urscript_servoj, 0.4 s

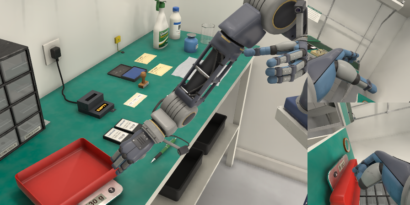R joints -11 51 -10 98 -26 -35 -9, 867 -54 90, 55 -17 -82, 68 66 32, 0, tips 17 37 68, 14 40 105, 5 36 63, -8 34 56. L joints -19 -2 13 143 64 -74 44, 618 74 425, 99 -14 -8, -15 -97 -19, 81, tips 13 10 103, 18 -89 104, 3 -89 105, -11 -90 102. Torso joints 581. Camera 949 533 669, -23 -81 -54, -96 27 1
servoj([-0.1943, 0.8874, -0.1758, 1.7189, -0.4515, -0.6142, -0.1651]) # right
rq_move(255) # right
set_thumb([0.017, 0.037, 0.068]) # right
set_index([0.014, 0.040, 0.105]) # right
set_middle([0.005, 0.036, 0.063]) # right
set_ring([-0.008, 0.034, 0.056]) # right
servoj([-0.3240, -0.0431, 0.2293, 2.4984, 1.1195, -1.2850, 0.7714]) # left
rq_move(0) # left
set_thumb([0.013, 0.010, 0.103]) # left
set_index([0.018, -0.089, 0.104]) # left
set_middle([0.003, -0.089, 0.105]) # left
set_ring([-0.011, -0.090, 0.102]) # left
set_torso([0.581])

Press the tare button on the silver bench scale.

servoj([-0.2314, 0.7136, -0.1399, 1.9056, -0.3638, -0.6018, -0.2626]) # right
set_thumb([0.017, 0.037, 0.067]) # right
set_index([0.014, 0.040, 0.104]) # right
servoj([-0.3239, -0.0417, 0.2293, 2.4990, 1.1191, -1.2858, 0.7727]) # left
